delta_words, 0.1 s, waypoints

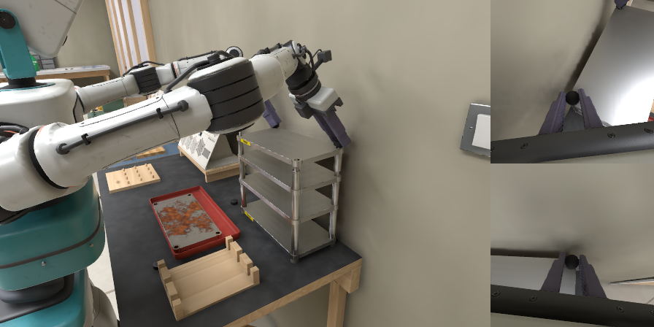R 233 244 727, 56 79 25, 40 0 -92, 28. L 90 261 991, 51 82 -26, -45 0 -89, 27. Base. Camera 582, -2 38 92, 100 5 0

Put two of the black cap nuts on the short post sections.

R right 0 ccw 21 close 28 L up 2 tipaway 0 close 27 B500500500
